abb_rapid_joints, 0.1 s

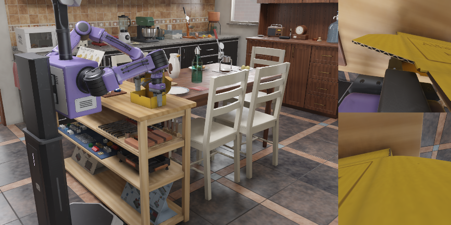R joints 109 23 62 86 -47 -89 83, 537 -97 21, 1 -6 -100, 0 -100 6, 15. L joints 134 9 35 87 -16 -70 60, 535 91 77, 1 0 -100, 0 -100 0, 0. Torso joints 673. Base. Camera -639 -1481 571, 64 70 -32, 74 -68 -1
T_ROB_R: MoveAbsJ [108.5,22.9,62.2,86.4,-47.1,-88.6,82.8], vmax, fine, tool0;
T_ROB_R: g_MoveTo 15.1;
T_ROB_L: MoveAbsJ [133.5,8.7,35.1,87.2,-16.4,-70.5,60.3], vmax, fine, tool0;
T_ROB_L: g_MoveTo 0.0;
Set_torso [672.8];
Set_base [0.0,0.0,0.0];

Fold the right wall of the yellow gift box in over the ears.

T_ROB_R: MoveAbsJ [107.7,22.1,61.9,85.4,-47.4,-88.4,82.5], vmax, fine, tool0;
T_ROB_R: g_MoveTo 25.5;
T_ROB_L: MoveAbsJ [132.1,8.5,34.9,86.9,-16.8,-69.6,59.8], vmax, fine, tool0;
Set_torso [671.5];
Set_base [-0.1,0.0,0.0];
